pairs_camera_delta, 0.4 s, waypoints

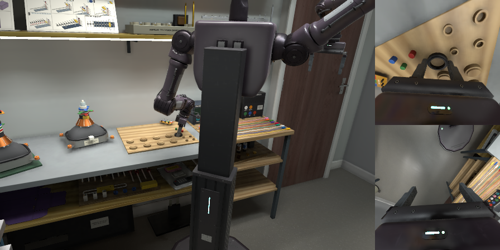R 612 -245 1131, -3 93 36, -84 -22 50, 110. L -57 53 1633, -29 89 36, -5 36 -93, 53. Base. Camera 661, 3 -93 -36

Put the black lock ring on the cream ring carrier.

R: position x=+0 y=+0 z=+0 | L: position x=-4 y=-34 z=-13 grip=-10 | base forward=+0 left=+0 turn_left=+0.0
